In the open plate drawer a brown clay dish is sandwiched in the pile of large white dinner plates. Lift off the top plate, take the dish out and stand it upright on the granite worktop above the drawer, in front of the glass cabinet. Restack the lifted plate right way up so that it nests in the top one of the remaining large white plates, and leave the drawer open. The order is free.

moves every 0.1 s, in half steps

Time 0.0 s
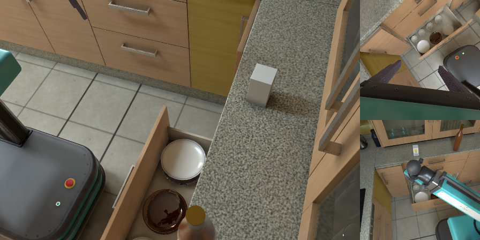C558 R438654446528595489411521458128e400598441

R500500500500500500460
R502508497502502501460
R505520492504508505460
R508532484509512508460
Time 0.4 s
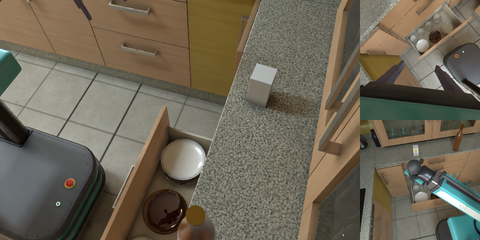C558 R438657445525596490410520462094e401599440

R511542479511516509460
R514554475514520511460
R516562472517524514460
R518568469518526516500
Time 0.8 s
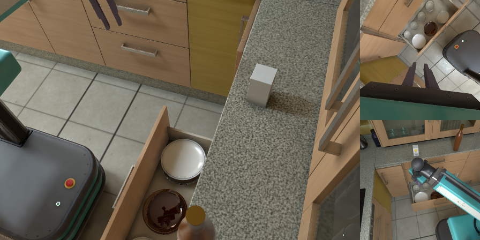C558 R441670439515599498403514479026e408607432

R517572466518528516500
R517572466516528515500
R517572466516528515500
R517572466518528516500
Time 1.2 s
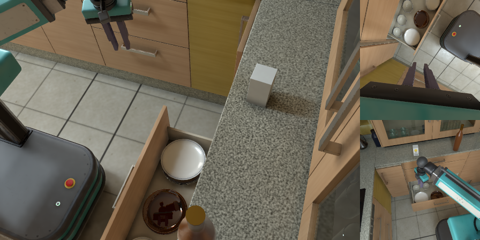C558 R445683433504600507400505498026e419619420

R517572466518528516500
R516572465518528516500
R516572465519528515500
R516572465519528515500
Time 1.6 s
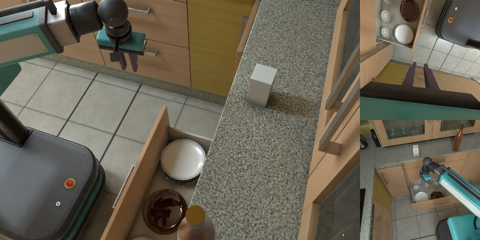C558 R449701425494597523403489521026e427633406

R517570466516528515500
R517570466516526515500
R517572466518526516500
R517572466518528516500
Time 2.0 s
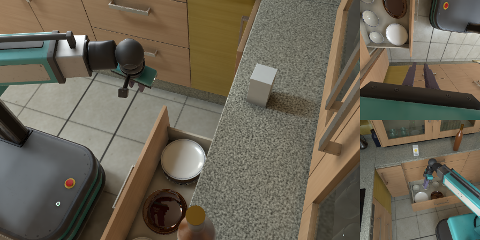C558 R452717417488592538411473538026e435649392

R517570466518528516500
R518570464516528515500
R518570464516528515500
R520570465518528516500
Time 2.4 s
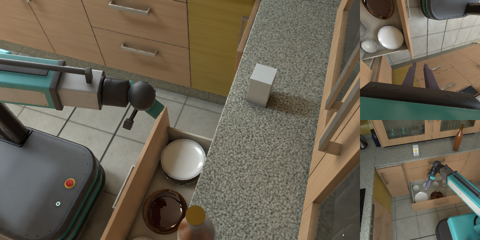C558 R456732410487584552425457550026e440666377

R520570465518528516500
R518572464516528515500
R518570464516528515500
R518570464516526515500
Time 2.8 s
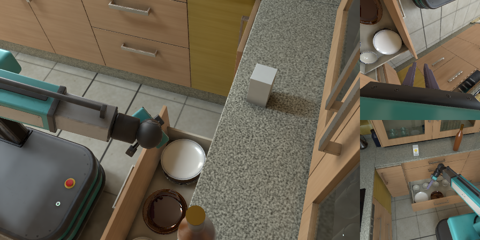C558 R461747402489575566443441557026e444685363

R521570464518526516500
R521570464518528516500
R521570464516528515500
R521570464516528515500
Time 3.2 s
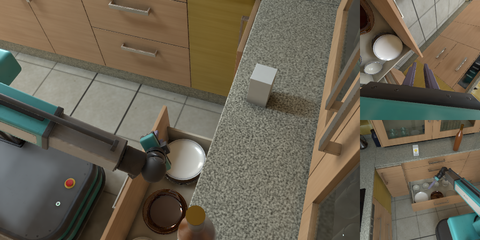C558 R465763395495564577463428558026e447705349

R522570462518528516500
R522570462518528516500
R522570462516528515500
R521570461516528515500
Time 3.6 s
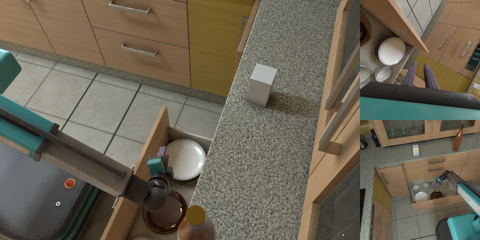C558 R470778387505553585484417553026e447725337

R521570461518528516500
R521566464516526515500
R519560467515524514500
R516552472511520512500
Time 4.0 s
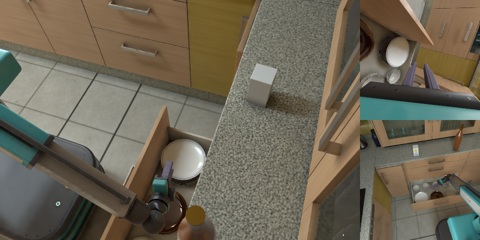C558 R474792379516543589503410543026e445745327

R515542477511516509500
R510528485506510506500
R503512492
R500502500500502500500
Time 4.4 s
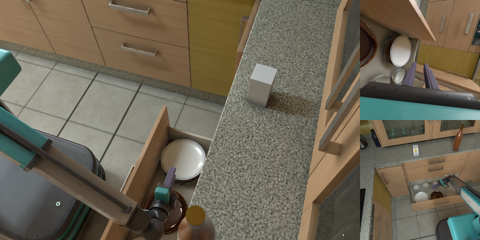C558 R476797376520541589509409540026e444753323

hold
R500500500
R500502500
R500512500e500512500
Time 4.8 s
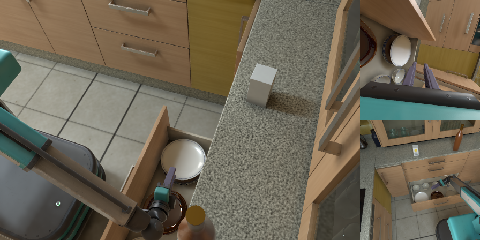C558 R476797376520541589509409540026e444753323

R500526500e500526500
R500540500e501538498
R500548500e501548498
R500550500e500550500
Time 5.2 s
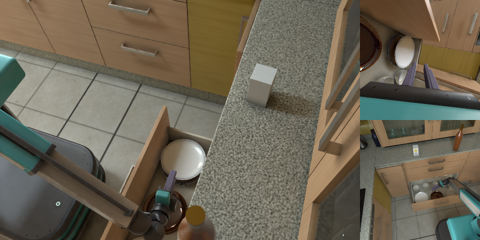C558 R476806376520541589509409540026e444761323

R500548500e500548500
R500546500e500546500
R500544500e500544500
R500544500e500544500
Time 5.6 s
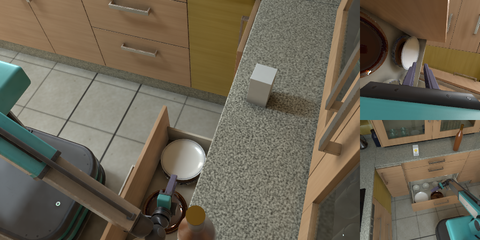C558 R476815376520541589509409540026e444771323

R500544500e500544500
R500546500e501546498
R500546500e501544498
R500544500e501544498
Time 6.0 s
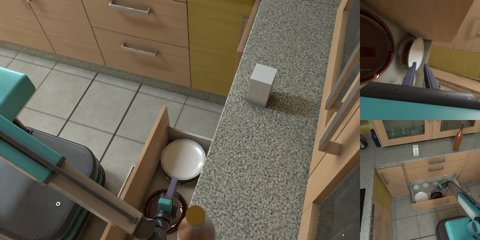C558 R476826376520541589509409540026e444781323

R500542500e500542500
R500538500e500538500
R500530500e503528499
R500516500
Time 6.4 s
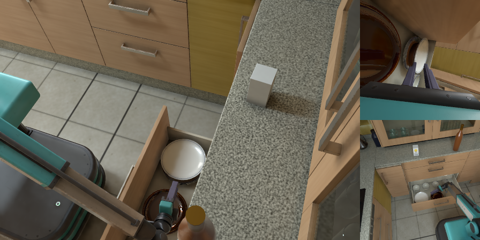C558 R476834376520541589509409540026e444789323

R500506500
hold
hold
hold
hold
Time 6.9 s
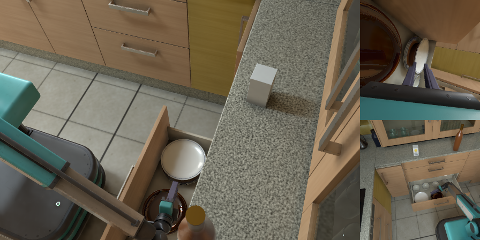C558 R476834376520541589509409540026e444790323

R502514511
R502528523
R504538534
R507540538
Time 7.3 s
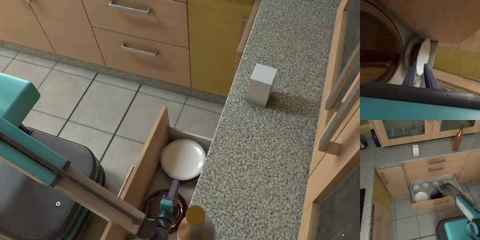C558 R476839381520540589509409540026e445795327

R505538539
R507530538500502500500
R506518530
R505512525
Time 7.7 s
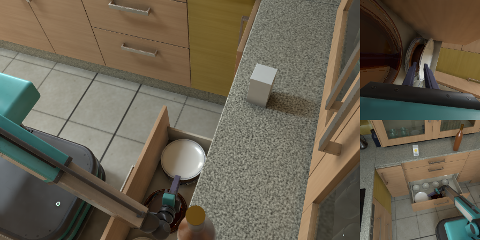C558 R478845389521540589509409539026e446801333

R506510520
R504510519
R501506513
hold
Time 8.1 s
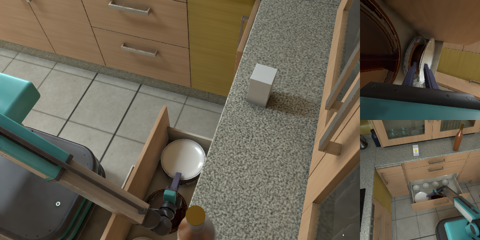C558 R478847392521540589509409539026e446802337

hold
hold
R501500498499500502474
hold
R500500500500500500500
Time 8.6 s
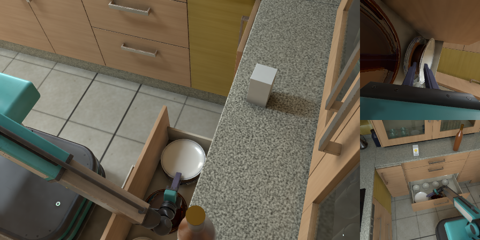C558 R478847392521541589510409540026e447802337

hold
hold
hold
hold
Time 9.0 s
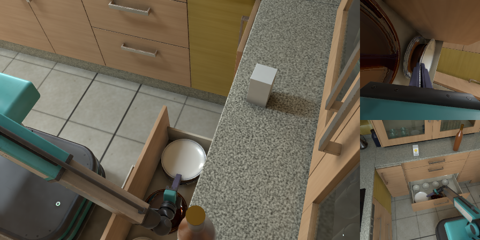C558 R479847392521540589508408539004e446802337

hold
hold
hold
R499494502
R499482502
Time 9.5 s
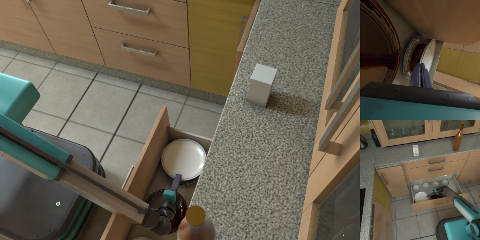C558 R479847392522541589508409540004e446801337

R500464500
R501448498
R503432495506504499500
R504416493507506497500
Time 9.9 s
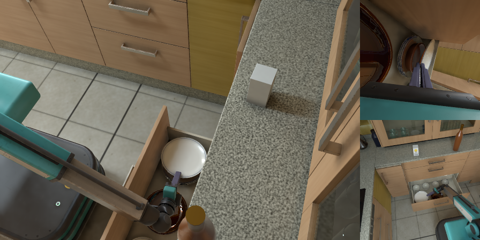C558 R479837392521543588511410542004e446791338

R504402491507506497500
R505394489506508499500
R503392488506508499500
R500388488506508499500
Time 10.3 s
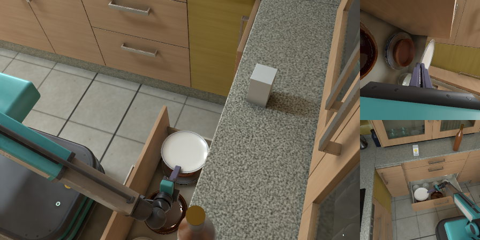C558 R480816389526543586513410541004e442772337

R498388489506508499500
R498388489504508498500
R497388486505508496500
R495388485507508497500
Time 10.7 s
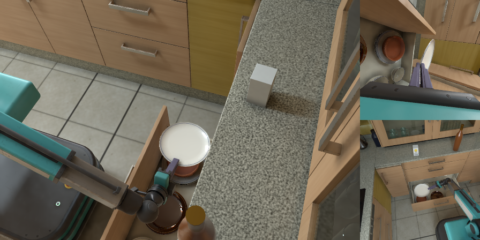C558 R479793387532544584516410541004e437750336

R494390487506508499500
R494390487506506499500
R494388487505506496500
R493388486505508496500
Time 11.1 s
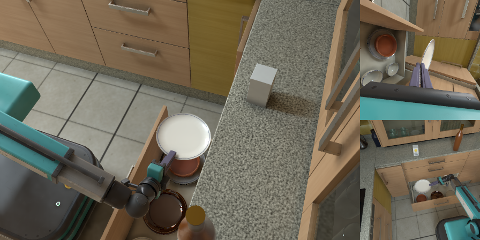C558 R478770384536543583518410539004e431730335

R493390486504508498500
R493390486506508499500
R495390485507508497500
R495388485505508496500
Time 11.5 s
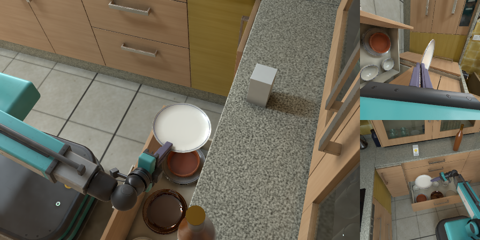C558 R476747380541544580521410538004e425710335

R495388485505508496500
R495390485505510496500
R496390483507510497500
R499388483506510499500
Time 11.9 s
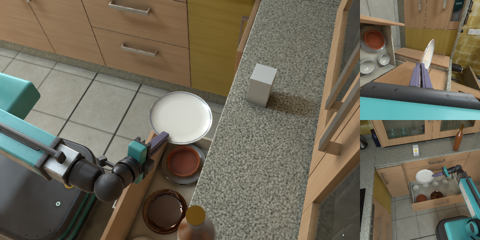C558 R475724377547544577524410537004e420691334

R502388482504512498500
R503390481505512496500
R504390479505512496500
R507390478505512496500
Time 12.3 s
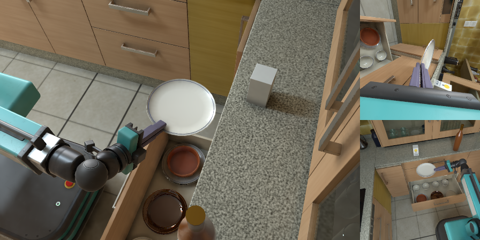C558 R476701372553544572527410535004e416671334

R509390479503514495500
R509390479505516496500
R509390479505518496500
R509390479503518495500
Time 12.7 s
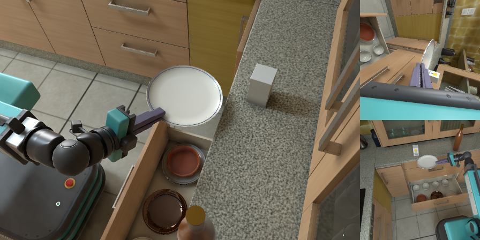C558 R477678368562545565532410531004e413653334

R506390480503520495500
R506392480505520496500
R505402482504518493500
R505412484504516493500
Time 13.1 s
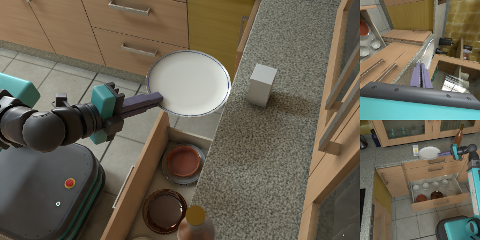C558 R479656363571545555536410527004e409635336

R503428488503512495500
R503442492503510495500
R501466496
hold
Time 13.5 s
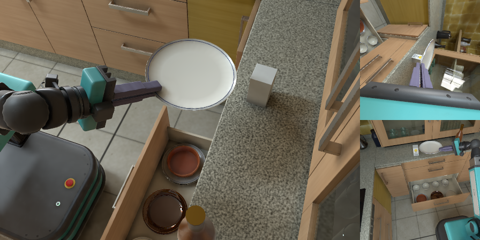C558 R479644361575544549537410523004e407625337

hold
hold
R509498515502502497500
R520498532501504496500
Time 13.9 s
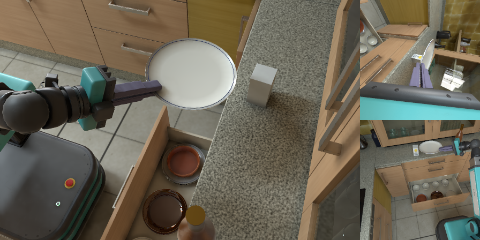C558 R480645362575544549538410523004e408625338

R529500547502506494500
R533500555502506494500
R542502568502508494500
R547502578502508494500
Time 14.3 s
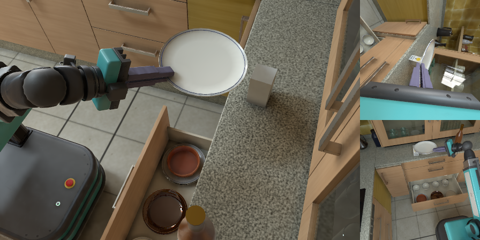C558 R486646372578544545538410522004e412627351

R551504583502508494500
R554504585502510494500
R556506586503510492500
R556510586503510492500
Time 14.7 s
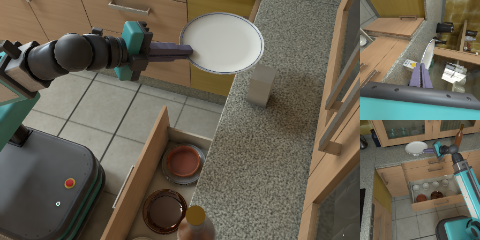C558 R499648392583543536538410519004e419629370

R555514584500512493500
R555516584500512493500
R558520580500512493500
R560526577500514493500
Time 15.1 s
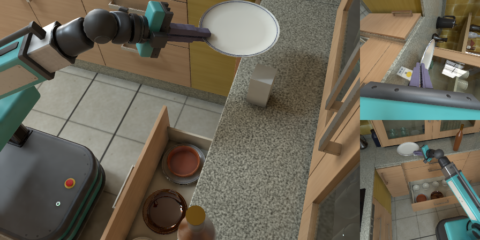C558 R511652410587542527539409516004e427633390

R560534573500516493500
R559544567500518493500
R559554555500520493500
R558564547500520493500
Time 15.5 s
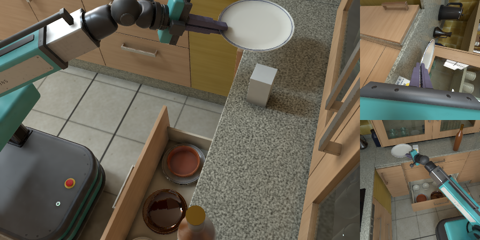C558 R524662424591540513539408511004e437642410

R552570534500520493500
R545572522499520494500
R533566512499516494500
R520558506499510494500
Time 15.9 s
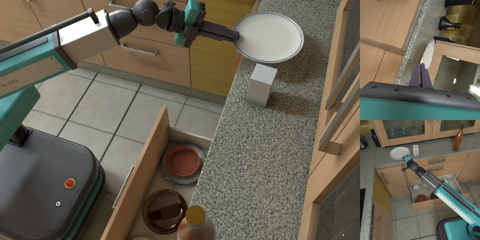C558 R534678430592538498538408506004e445655424

R509546501
R501534498
R499516497
hold
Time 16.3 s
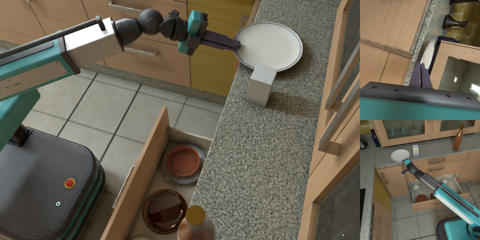C558 R535686430592538497538408506004e446663425

hold
hold
R498496499500500493500
R499496497
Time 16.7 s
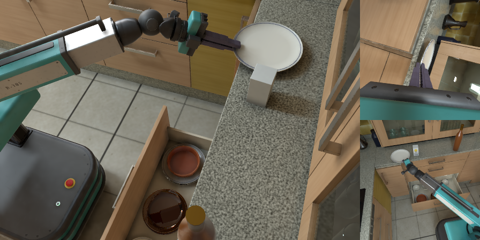C558 R535687430593537497538407506004e446663425

R498498496499502494500
R499500494
R499504494
R499504494499500494500
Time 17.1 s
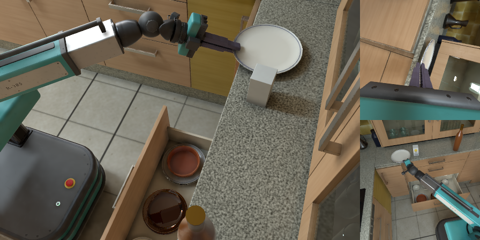C558 R535688429593538496538408506004e446664425

R497504493
R498504496498500496500
R499504497
R499504497
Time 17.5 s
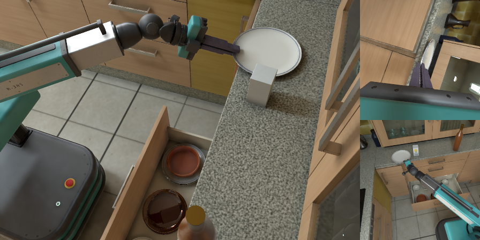C558 R535690429592538496538408507004e446666425

R499504497
R499506497
R500496500
hold
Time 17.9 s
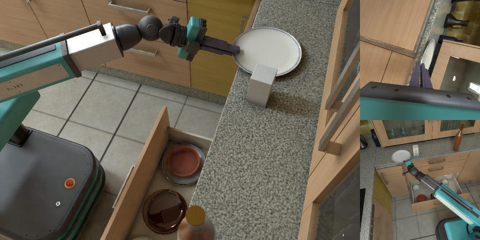C558 R535690429593537496537407507004e446667424

R500496500
hold
hold
hold
R500498500500500500522
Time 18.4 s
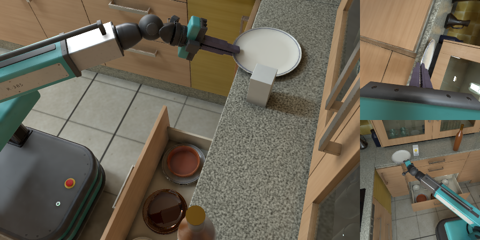C558 R535690429593538496538408507004e446666425

hold
R501500498
hold
hold
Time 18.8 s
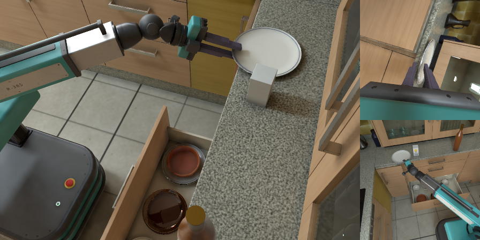C558 R535690429592538496538408506026e446666425

hold
hold
hold
R488494500
R476490501
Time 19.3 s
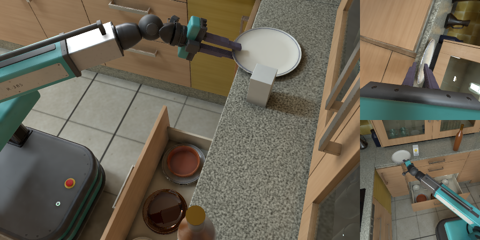C558 R534690429593537496538408507026e445666424

R461488501500498500500
R456490502496494499500
R457496500491488499500
R462508499487482498500
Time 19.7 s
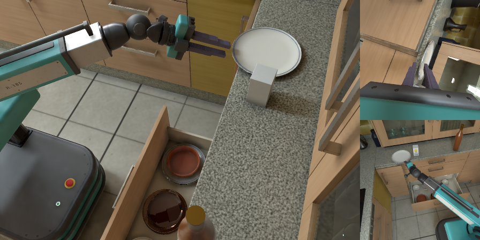C558 R526688429593537498537408510026e436665422

R464526496484476499500
R466538494481472497500
R468546494481472497500
R472554491479472499500
